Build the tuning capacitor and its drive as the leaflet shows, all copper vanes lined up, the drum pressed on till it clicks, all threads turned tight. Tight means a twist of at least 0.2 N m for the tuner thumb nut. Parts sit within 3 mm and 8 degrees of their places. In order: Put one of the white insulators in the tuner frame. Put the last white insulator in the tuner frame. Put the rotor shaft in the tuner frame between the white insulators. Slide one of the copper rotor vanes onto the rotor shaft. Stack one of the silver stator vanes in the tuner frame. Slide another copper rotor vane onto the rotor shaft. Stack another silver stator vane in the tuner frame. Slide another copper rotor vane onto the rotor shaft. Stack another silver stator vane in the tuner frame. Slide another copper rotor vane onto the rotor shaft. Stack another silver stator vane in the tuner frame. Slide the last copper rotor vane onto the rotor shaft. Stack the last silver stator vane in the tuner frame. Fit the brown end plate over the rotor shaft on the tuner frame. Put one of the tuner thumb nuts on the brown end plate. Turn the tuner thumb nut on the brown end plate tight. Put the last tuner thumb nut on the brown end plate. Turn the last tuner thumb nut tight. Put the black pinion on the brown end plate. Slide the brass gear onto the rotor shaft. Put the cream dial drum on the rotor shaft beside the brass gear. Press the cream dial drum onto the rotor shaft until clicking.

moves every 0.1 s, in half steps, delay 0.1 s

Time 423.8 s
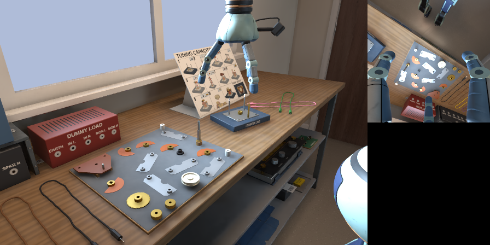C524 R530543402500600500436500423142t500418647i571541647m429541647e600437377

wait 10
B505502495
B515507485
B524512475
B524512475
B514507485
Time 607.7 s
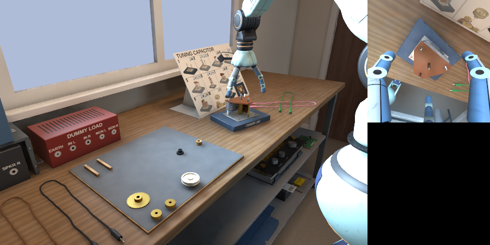C524 R555575493500600500574500567142t500421647i568540647m432539647e578461429

R479492460500498500500t500509499i491495499m509495499
R467494439500494500500t500504499i491495499m509495499
R454500417500486500500t500504500i490494500m509495500
R446504399500478500500t500505500i489494500m510494500
R444508391500468500500t500506500i489494500m511494500
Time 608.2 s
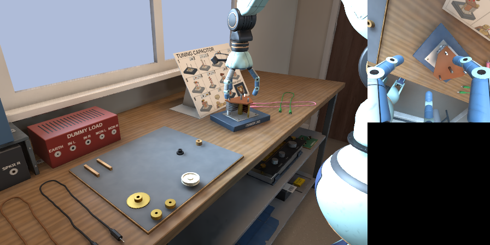C524 R546574477500600500569500572107t500436647i552530646m447531647e575456421

R442512389498460500500t500507500i490494500m510494500
R442518389498454500500t500508500i490494500m510494500
R442520389498450500500t500508500i490494500m510494500
R442520387498448500500t500509500i490494500m510494500
R442520389498450502500t500509500i490494500m510494500
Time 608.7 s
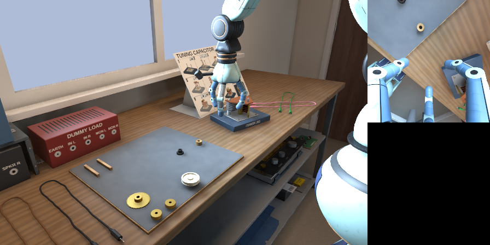C524 R531578447501600501534499594076t500447647i537521647m462522647e569450407

R442520389498450502500t500511500i490494500m510494500
R442520389498450500500t500512500i491495500m509495500
R444520391498450500500t500512500i496498500m505497500
R442520389498448502500t500512500i497498500m504498500
R440522389498450502500t500502499i496498499m504498499
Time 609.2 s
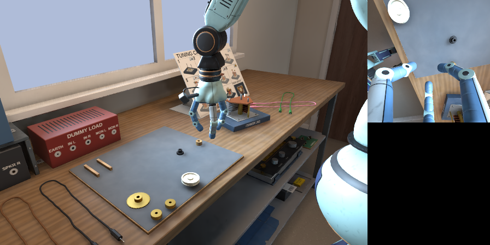C524 R515584416501600501486499599047t500465647i525515647m475515647e560451397

R440522389498450500500t500507497i487493495m513493495
R442520389496452500500t500503499i497498499m503498499
R442522387496456500500t500511498i491494496m510494496
R442522391498466502500t500499502i507503503m493504503
R444522395498474502500t500501500i500500501m500500501
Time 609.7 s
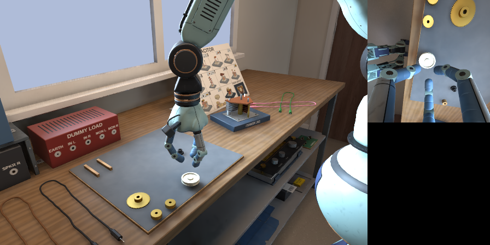C524 R499590385501600501445500584025t500475645i516509643m484509644e548455385

R452526411498484500500t500497502i507505503m492504503
R463532429498492500500i504503501
R477530458498496502500
R490524482
R496514496m499501500
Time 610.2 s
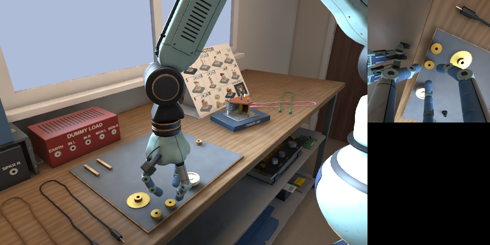C524 R489597366501600500436500577038t500472647i523514646m477513647e537463374

R498506500
hold
hold
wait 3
R500506500
R500514498
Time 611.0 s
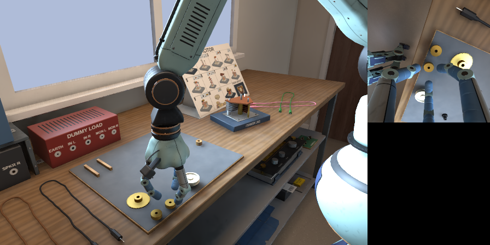C524 R489598366500600500436500577039t500472647i524514646m476514647e536464374

R500522498
R500526498
R502522500
R500512500
R502506500
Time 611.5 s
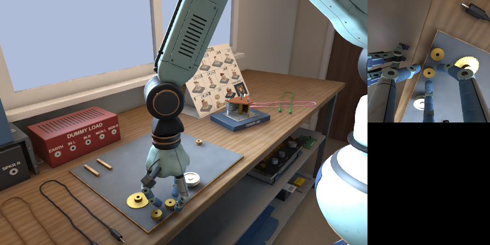C524 R489604366500600500436500577039t500472647i524514646m476514647e533468374

hold
hold
hold
Rt500505500i496498500m504497500
hold
Rt500505500i496498500m504498500
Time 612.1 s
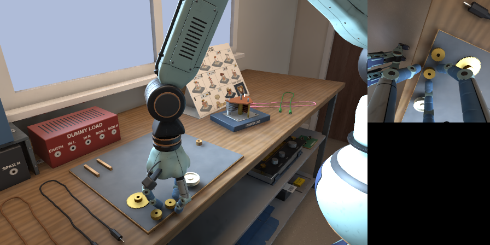C524 R489604366500600500436500577035t500475647i522513646m477513647e533468374

Rt500505500i496497500m505498500
Rt500505500i496497500m505498500
Rt500505500i496497500m505497500
Rt500506500i498499500m505497500
Rt500502499i498499499m502499499
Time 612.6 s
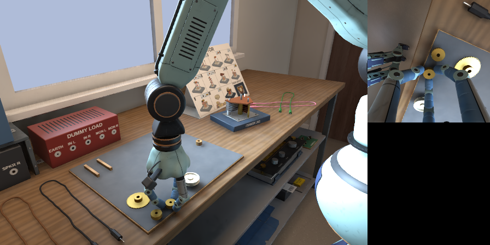C524 R489604366500600500436500577023t500481648i518510647m484510647e533468374

Rt500507496i491495495m508495495
Rt500512493i484491491m515491491
Rt500511495i486491493m513492493
hold
hold
R498490500
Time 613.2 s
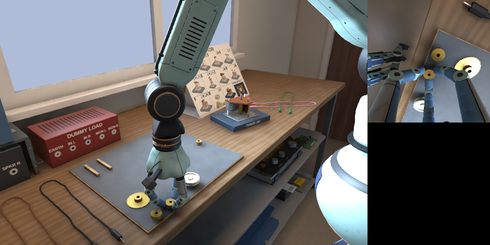C524 R489604366500600500436500577020t500482646i516510646m484509646e533468374

R500476502
R506462514
R513454530500496500500
R523460556500488500500
R534468581500480498500
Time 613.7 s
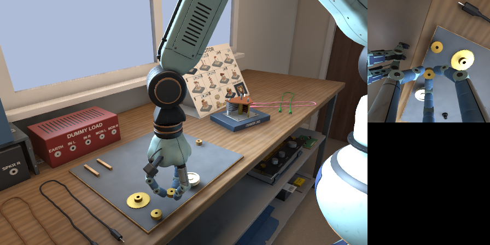C524 R490597369500600500435500576020t500482646i516510646m484509646e538463376

R540474599500466498500t500511495i487490493m514493493
R544478607500450500500t500513494i485489492m516492492
R548480609500434500500t500514493i483488490m518491490
R548478611502420500500t500515493m518490490
R546478611502414500500i482489489m517490490
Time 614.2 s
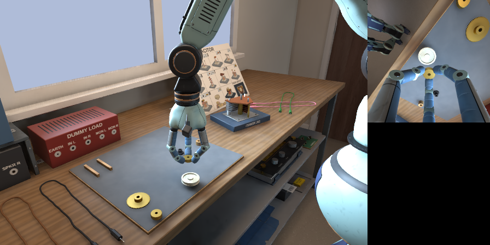C524 R502590395500600499411500545020t500482646i517509646m485509646e549456389

R546480609502414498500
R546480609502414498500
R546480609500412498500
R548480611500412500500
R548480613502412500500
